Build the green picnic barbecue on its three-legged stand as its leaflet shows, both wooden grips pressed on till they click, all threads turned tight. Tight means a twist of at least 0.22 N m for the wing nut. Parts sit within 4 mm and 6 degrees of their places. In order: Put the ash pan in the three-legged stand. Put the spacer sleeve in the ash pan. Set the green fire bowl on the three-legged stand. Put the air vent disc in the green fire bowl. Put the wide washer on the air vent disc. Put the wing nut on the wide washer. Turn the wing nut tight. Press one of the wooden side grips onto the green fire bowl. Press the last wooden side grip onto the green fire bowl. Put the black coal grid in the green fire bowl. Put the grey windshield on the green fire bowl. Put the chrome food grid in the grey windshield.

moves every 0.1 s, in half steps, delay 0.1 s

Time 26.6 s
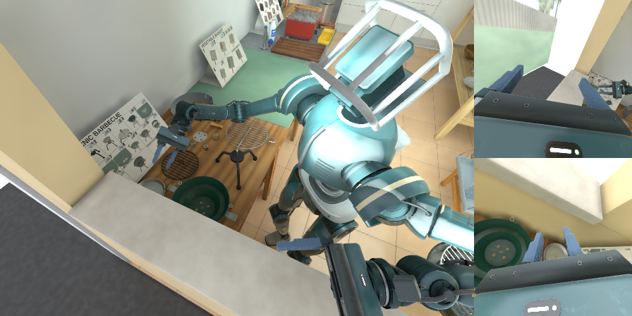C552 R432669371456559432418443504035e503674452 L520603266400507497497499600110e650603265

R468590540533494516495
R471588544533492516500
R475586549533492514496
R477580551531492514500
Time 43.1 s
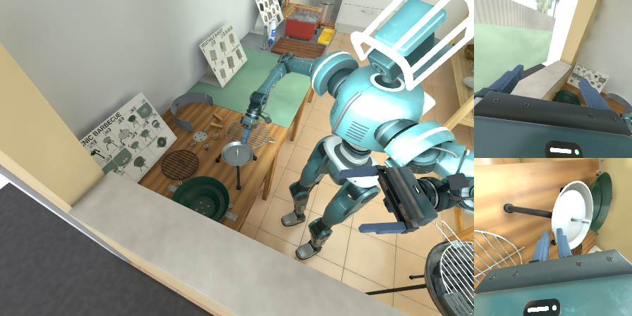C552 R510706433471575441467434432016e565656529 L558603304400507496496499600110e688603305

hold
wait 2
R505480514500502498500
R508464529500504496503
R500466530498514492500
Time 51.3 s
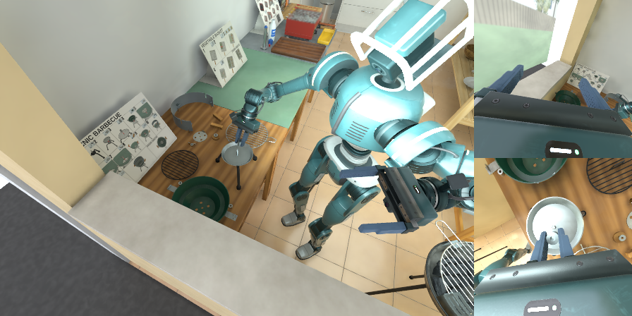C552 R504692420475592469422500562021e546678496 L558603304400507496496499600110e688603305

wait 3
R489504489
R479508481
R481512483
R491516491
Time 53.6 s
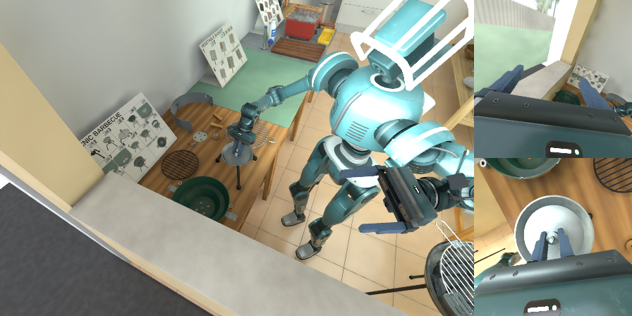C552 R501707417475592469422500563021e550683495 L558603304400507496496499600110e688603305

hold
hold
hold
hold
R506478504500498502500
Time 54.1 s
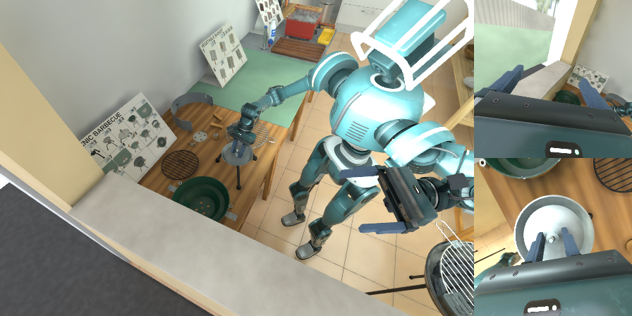C552 R501707417475592469422500563034e550683495 L558603304400507496496499600110e688603305

R510456507500494502500
R508452494502484504500
R503462478506474506500
R498474466506468508500
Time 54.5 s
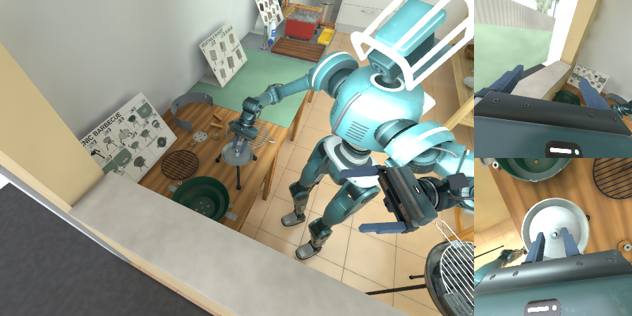C552 R503699416475591468417497556034e548680495 L558603304400507496496499600110e688603305

R494482462506466508500
R492486459508464508500
R493486457507464510497
R492486459505464510500
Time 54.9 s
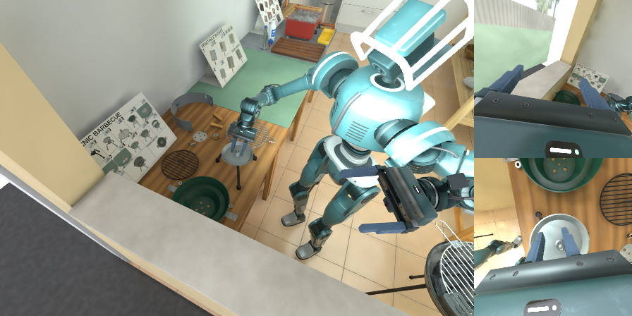C552 R501695408478591466406489533034e541678489 L558603304400507496496499600110e688603305

R494486460505464510500
R494484460505466510500
R492486459505466510500
R490488461503464510500
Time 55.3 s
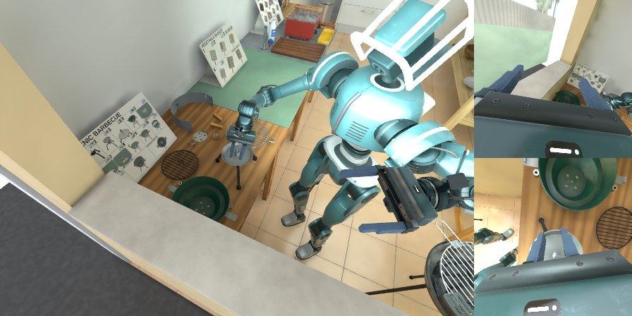C552 R500692399480591464402481507031e536674483 L558603304400507496496499600110e688603305

R490490463503464510500
R488494471505466510500e487490475
R483498477505466510500
R479504485503466512500
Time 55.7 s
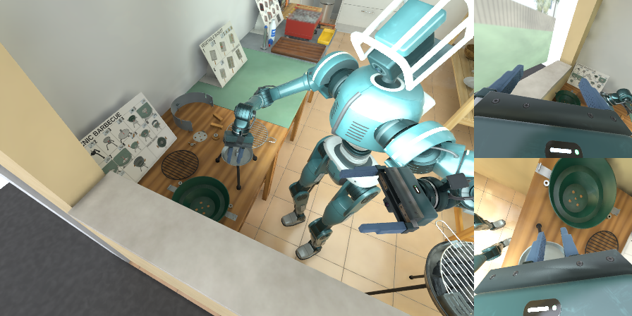C552 R498691392482591462405474481031e533671477 L558603304400507496496499600110e688603305

R476510493503464512500
R472514500503464512500
R470518506503466512497
R467522508503466512500
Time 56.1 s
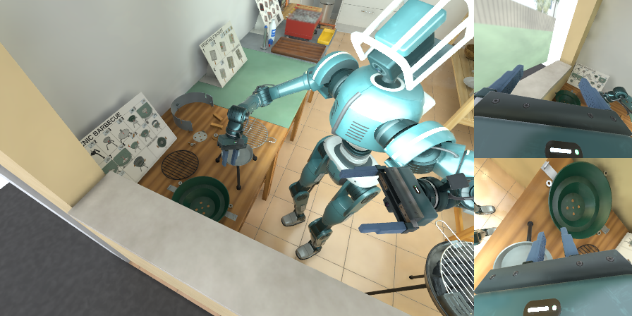C552 R492693391484590460416466457031e531669476 L558603304400507496496499600110e688603305

R467524510503464512500
R465522512503464512500
R465522512503466512500
R467524510503466512500
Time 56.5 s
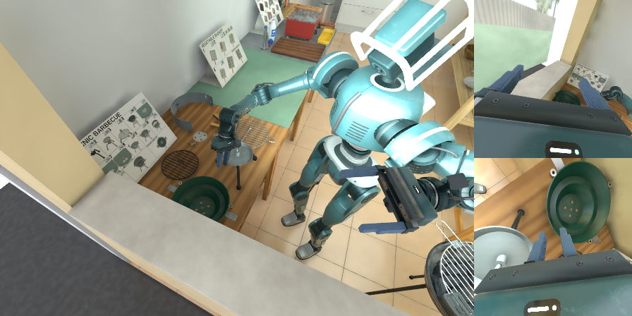C552 R485698393487590458434461436028e530667478 L558603304400507496496499600110e688603305

R467524510503466512500
R467522510501464514500
R467522510501464514500
R467524512501466514500
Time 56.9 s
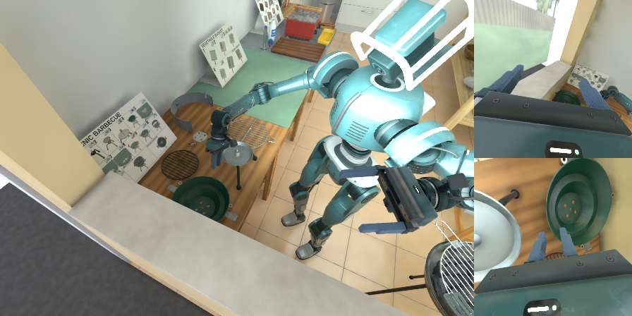C552 R478703395489589456456456422028e530666477 L558603304400507496496499600110e688603305

R467522510503466514500
R469520510503468512500
R475516509501474510500
R486510505500486506500
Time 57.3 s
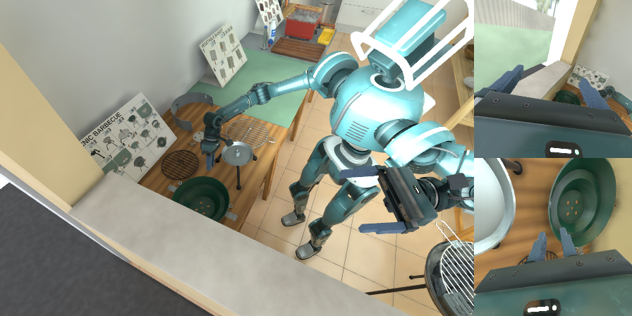C552 R471707397491589455480454413028e529665475 L558603304400507496496499600110e688603305

hold
hold
R500500500
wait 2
R498518492
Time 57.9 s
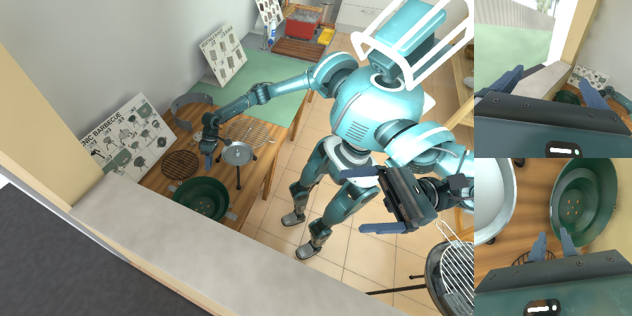C552 R470708397491589455484454413028e528665475 L558603304400507496496499600110e688603305

R499536482502500500500
R497550476
R495552476
R497550478
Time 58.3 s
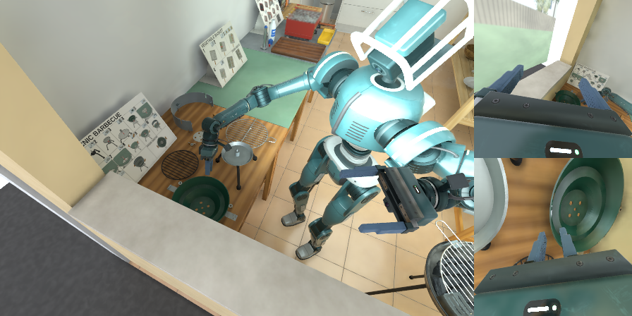C552 R470715394492589455484455412028e529666471 L558603304400507496496499600110e688603305

R497544480
R497536482
R497528486
R498514492
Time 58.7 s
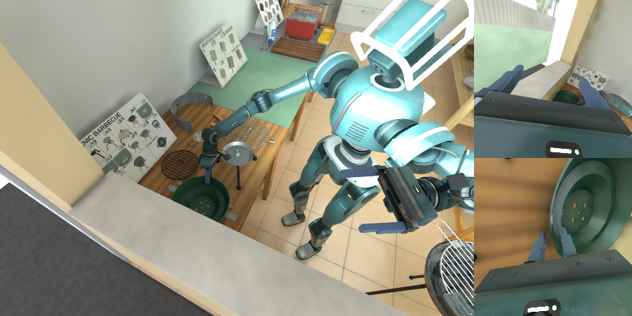C552 R469724390492589455484455412028e529669464 L558603304400507496496499600110e688603305

R500504498
hold
hold
hold
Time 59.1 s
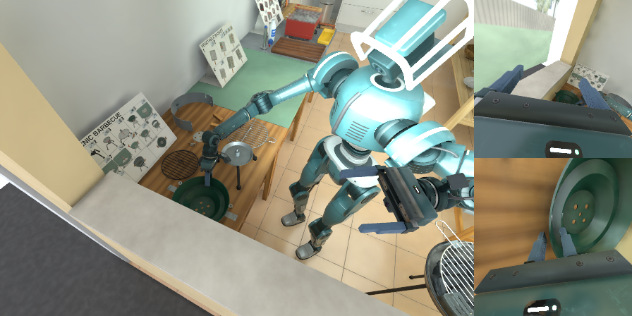C552 R469726389491589455484454412028e530669463 L558603304400507496496499600110e688603305

R500500502500500498472
hold
hold
R500500498
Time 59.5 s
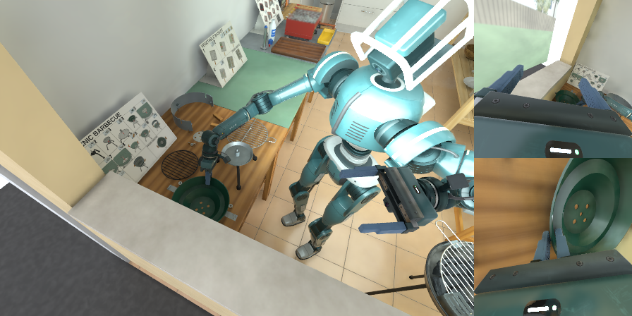C552 R469726389492589455484455412008e530669463 L558603304400507496496499600110e688603305

hold
hold
hold
hold
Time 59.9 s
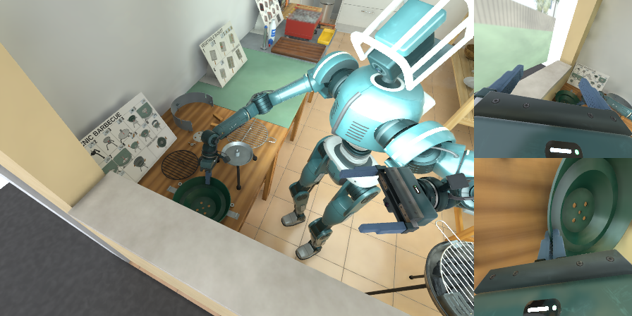C552 R469725389492588454483453413003e530669463 L558603304400507496496499600110e688603305

R502482502e500500502
R506458502
R512432503
R520416505
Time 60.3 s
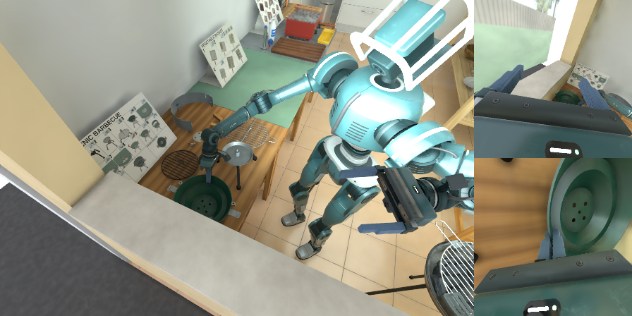C552 R470721389493590458483457411003e529668463 L558603304400507496496499600110e688603305

R527406514
R533404516
R535402514
R535408514
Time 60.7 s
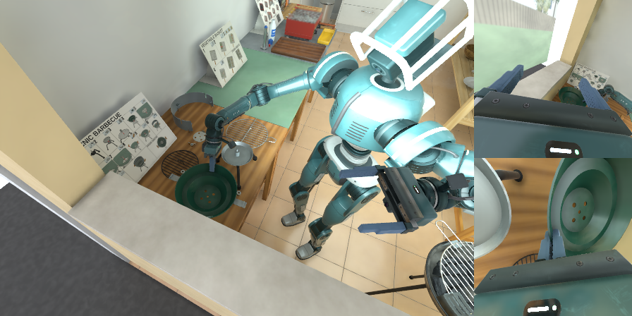C552 R476703393492590458484457411003e528664472 L558603304400507496496499600110e688603305

R535410514
R535422516
R533446516e506498528
R529472514
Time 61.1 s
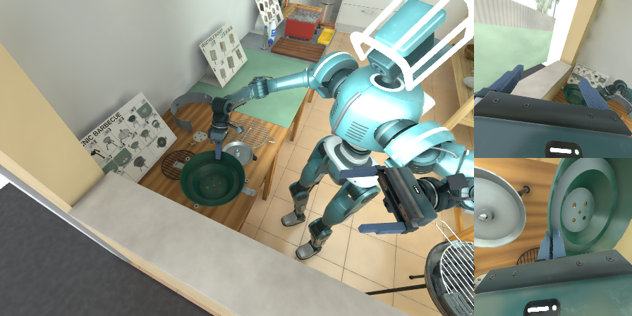C552 R484686396492590458484457411003e527659479 L558603304400507496496499600110e688603305

R517490509
hold
hold
R500496498494502502500
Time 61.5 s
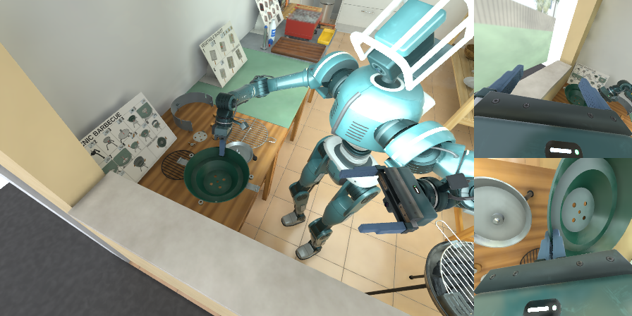C552 R487685398493590458484457411003e528660482 L558603304400507496496499600110e688603305

hold
R500496500494500502500
hold
R500496500494500502500
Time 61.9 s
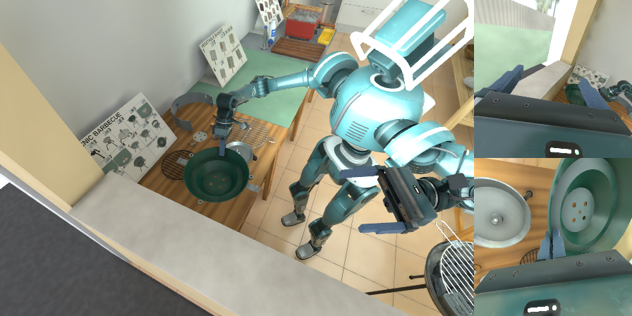C552 R487685398492590457484456412003e528660482 L558603304400507496496499600110e688603305

hold
hold
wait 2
R502494498
R502494498494500500500
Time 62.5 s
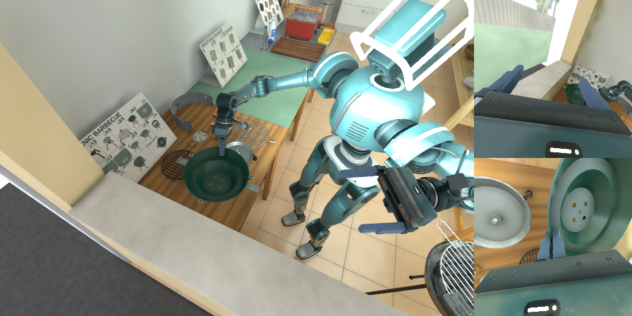C552 R487685398492589456484455412003e528660483 L558603304400507496496499600110e688603305

hold
hold
hold
B501503496
B502507490
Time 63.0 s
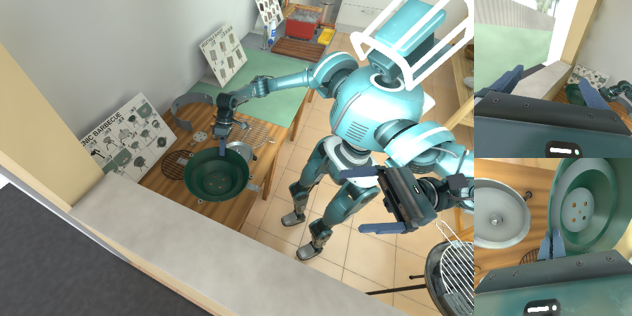C552 R487685398492589456483455412003e528660483 L558603304400507496496499600110e688603305

B502513483
B503518476
B504523470
B505527464
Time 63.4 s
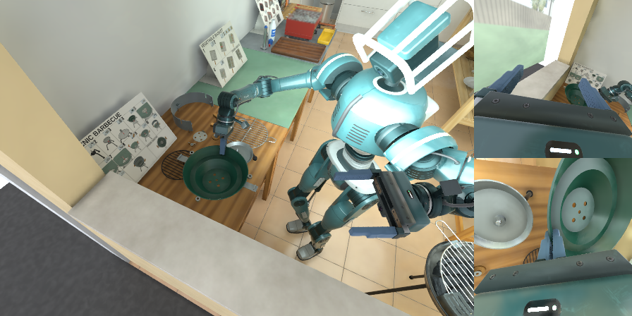C552 R487685400489589456478455413003e532660482 L553603302400507501501499600110e684603297

B505530459
B506533455
B506535453
B507536451
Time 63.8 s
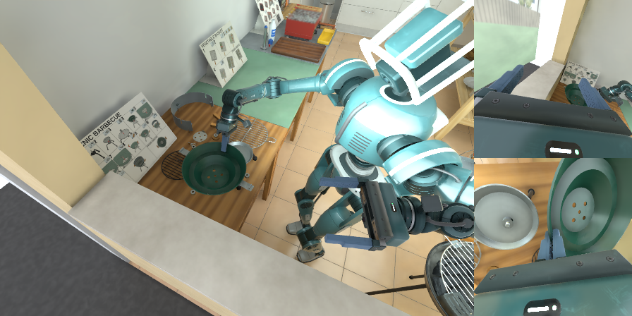C552 R488685404484589458468455417003e543660481 L542603299401507514514499599110e672603279

B507537449
B508537449
B507536451
B507535453
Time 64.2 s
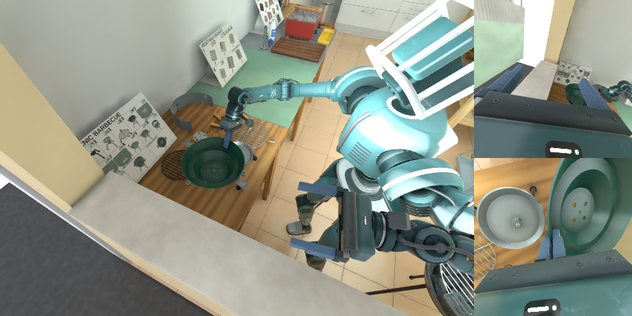C552 R491685409478589461456455422003e556660477 L528603297404507528528499596110e653603258

B506533455
B505529460
B504525465
B504521471
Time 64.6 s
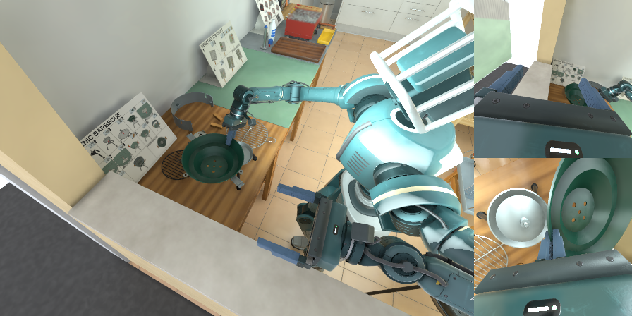C552 R493685413473589464446455429003e567660471 L516603297409507540540499592110e634603242

B503517477
B502512484
B501507491
hold
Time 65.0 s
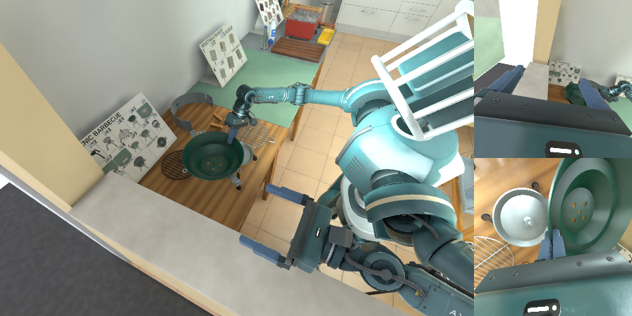C552 R494685414471589465442455432003e572660468 L510603298411507546546499589110e623603234

hold
hold
hold
hold
R516494499496514504500
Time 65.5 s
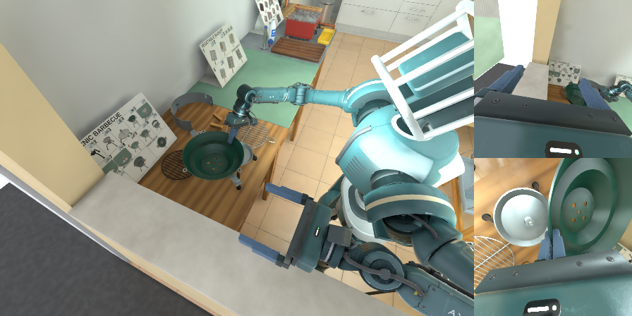C552 R494685415471589465442455432003e572660468 L510603298411507546546499589110e623603234

R530492498496528504500
R538492496496534504500
R540490494494534504500
R540492494496534504500
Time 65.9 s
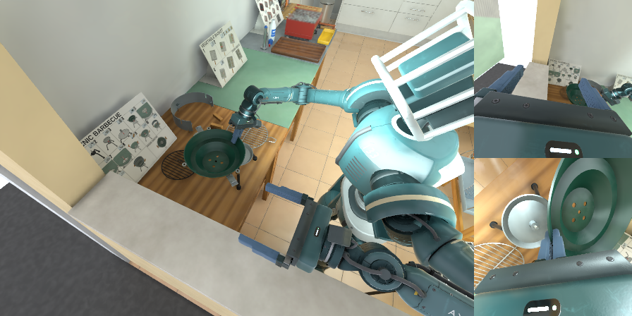C552 R499684414465589471431454443003e576662470 L510603298411507546546499589110e623603234

R540492496496534504500
R542492495496534504500
R542490495496536504500
R540490494496536504500
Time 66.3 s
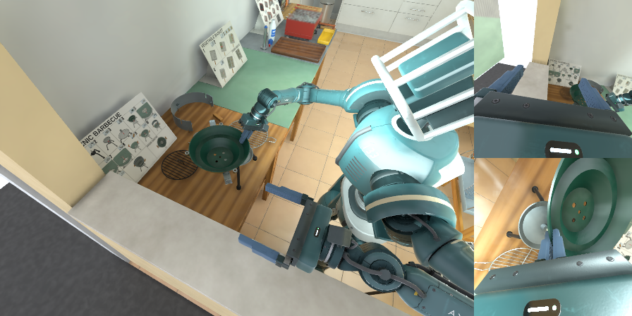C552 R508683414458588481419453464003e581663473 L510603298411507546546499589110e623603234

R540492496496536504500
R542492497498534504500
R542492497498534504500
R542492495498536504500e492502492
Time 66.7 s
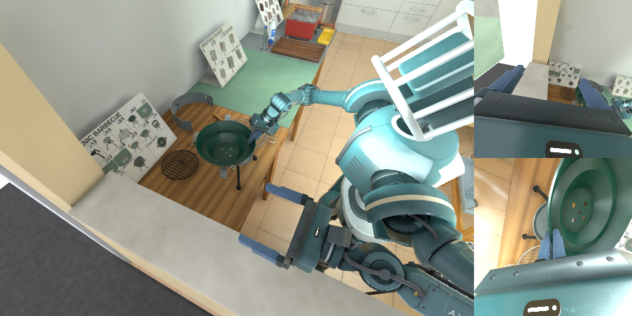C552 R517682413454588492412453488003e582665473 L510603298411507546546499589110e623603234

R542494495498536504500e490492495
R538494496500530506500e488482499
R532496498500524506500e490478501
R518496499500514504500e494484500
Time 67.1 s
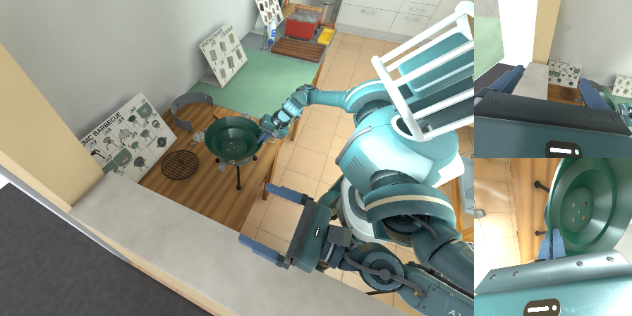C552 R526681412453588504412453511003e580664472 L510603298411507546546499589110e623603234

R506496500e498492498
R500496500500500504500e500496496
R500496500502500506500e500496498
R500496500
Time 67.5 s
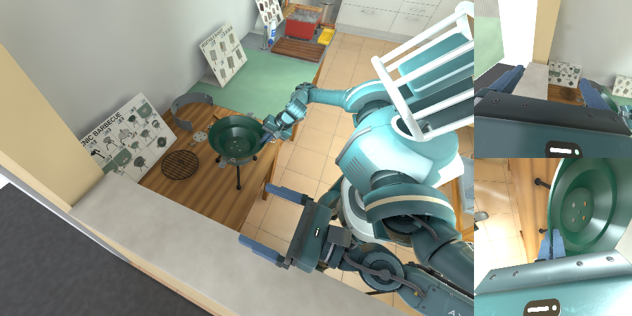C552 R528681412454589507413454517003e579662473 L510603298411507546546499589110e623603234

R500496500504500506500
R500496500
hold
hold
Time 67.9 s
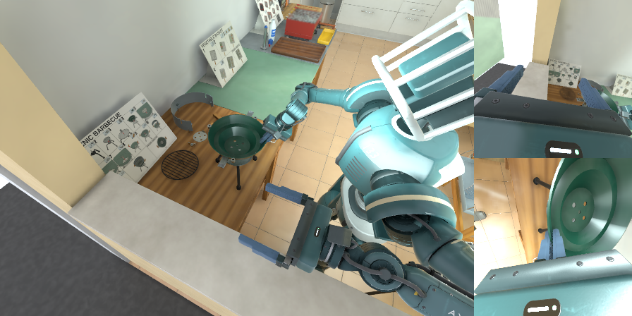C552 R528681412453588508414452516003e579662472 L510603298411507546546499589110e623603234

hold
hold
hold
R502496502
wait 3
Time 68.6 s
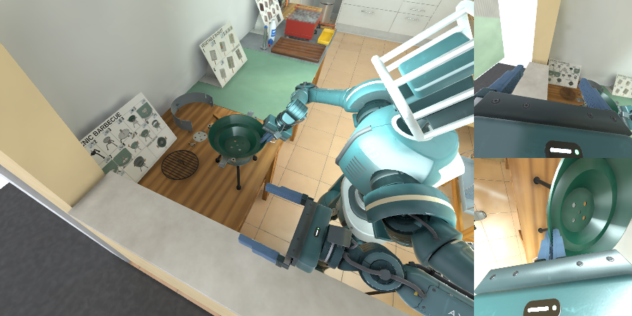C552 R529681413453588508414452516003e579662473 L510603298411507546546499589110e623603234

R498506496498506506500
R498516494496512506500e500500498
R498518496496510504500e500494502
R498514500e504488506
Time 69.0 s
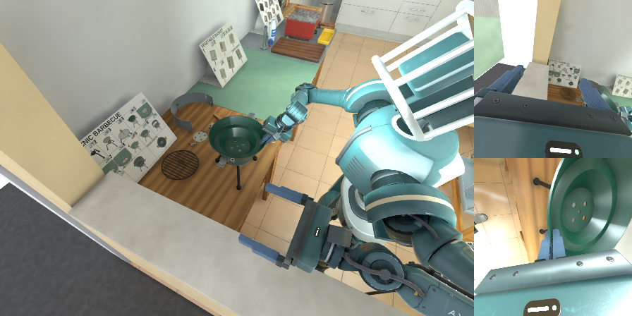C552 R528684412453588509415453521003e579663472 L510603298411507546546499589110e623603234

R500512500e506492506
R500510500e504488506
R500510500e502490504
R500508502e504490506
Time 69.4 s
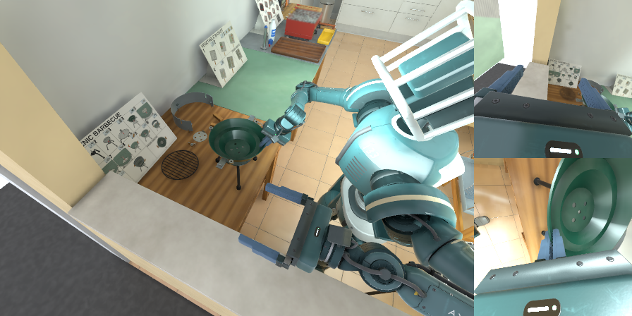C552 R528687412454588509415453523003e580661474 L510603298411507546546499589110e623603234

R500504502502502504500e500494502
hold
hold
hold
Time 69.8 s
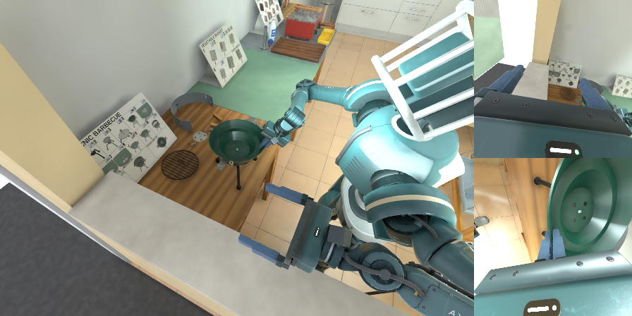C552 R528689412454588509415453523003e580659475 L510603298411507546546499589110e623603234

R500504500
R500514500
hold
R500504500500500500519
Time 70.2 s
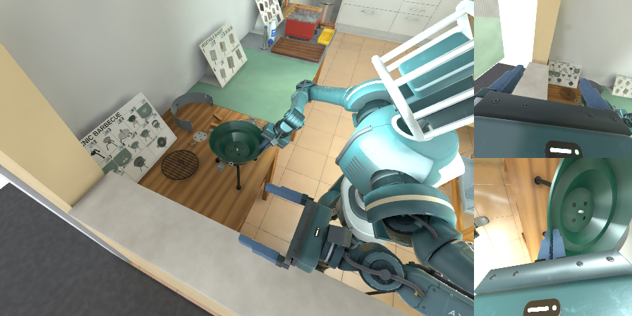C552 R528691412454588509415453523003e581660475 L510603298411507546546499589110e623603234

hold
hold
hold
hold
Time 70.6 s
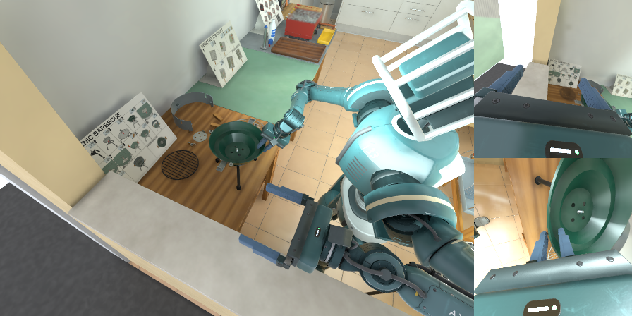C552 R528691412454588509415453524022e581660475 L510603298411507546546499589110e623603234

hold
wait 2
R508484498
R518466497
R522454495e486472503
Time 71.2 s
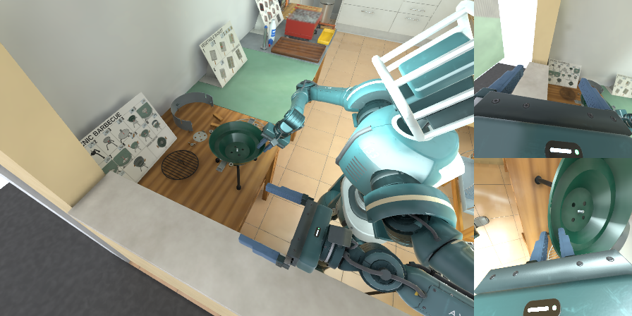C552 R529690412454588509415453524022e580660475 L510603298411507546546499589110e623603234

R522452495e484458507
R518448497e482448507
R514446499e482446507
R510450499e484446505
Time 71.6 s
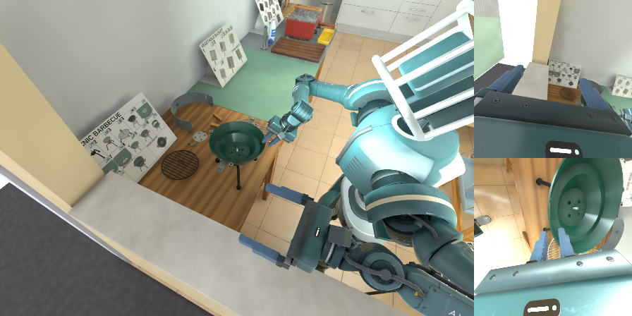C552 R533680411453588509415453523022e577652476 L510603298411507546546499589110e623603234

R504460498e490454507
R500478500e496472504
Re498488500
R500500500
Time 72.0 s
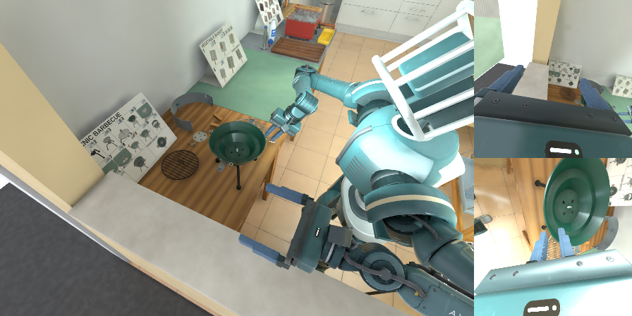C552 R534672411453588509415453523022e575643477 L510603298411507546546499589110e623603234

hold
B500499501
B502495507
B505489517
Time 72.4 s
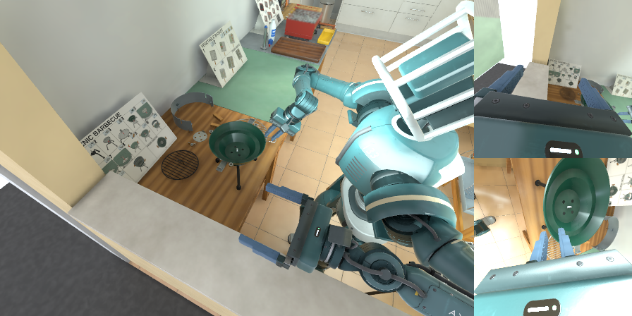C552 R534672411454588509415453523022e575642477 L510603298411507546546499589110e623603234

B509481529
B513474539
B515470546
B516469548
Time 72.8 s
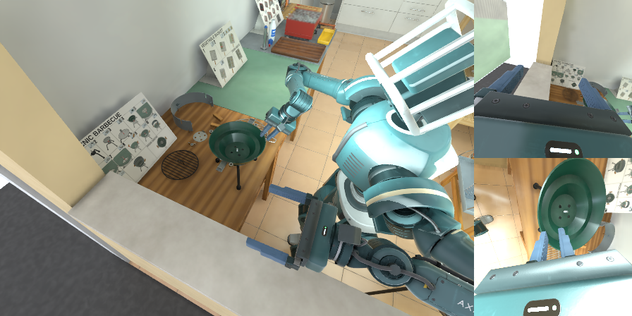C552 R529671411453588506413453516022e564643480 L513603297408507539539499592110e630603242

B516470547
B514473542
B511478534
B507485523
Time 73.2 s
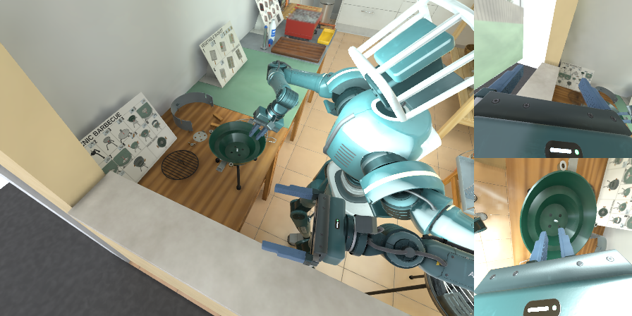C552 R517672412453588499412453505022e543643484 L517603296404507526526499597110e641603257

B503494510
hold
hold
hold
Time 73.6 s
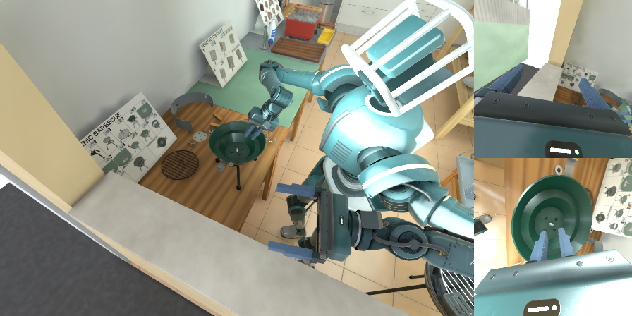C552 R514672411453588497412453501022e537643485 L519603296403507522522499598110e644603262

hold
R483500521504494498500e515478523
R466500540508488498500e531468544
R450500563512484499500
